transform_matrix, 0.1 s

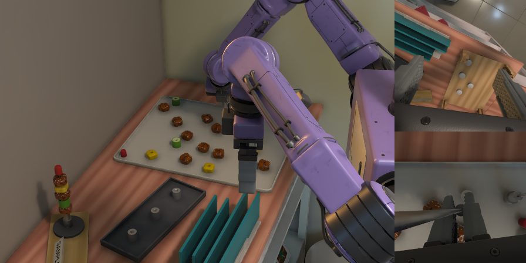R 440 -580 90, -3 -54 -84, -100 5 0, 14. L 342 164 402, 0 0 -100, 0 100 0, 94. Base. Camera 313 1070 1089, 11 -82 -56, -99 -11 -3
right matrix: -0.040 -0.999 -0.026 0.440 -0.837 0.048 -0.544 -0.580 0.545 0.000 -0.838 0.090; gripper: 0.014
left matrix: -1.000 -0.001 -0.001 0.342 -0.001 1.000 0.001 0.164 0.001 0.001 -1.000 0.402; gripper: 0.094
base: 0.000 0.000 0.000

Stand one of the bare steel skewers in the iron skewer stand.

right matrix: 0.067 -0.997 0.043 0.453 -0.836 -0.080 -0.543 -0.522 0.545 0.000 -0.838 0.109; gripper: 0.000
left matrix: -1.000 -0.001 0.000 0.342 -0.001 1.000 0.000 0.164 0.000 0.000 -1.000 0.402
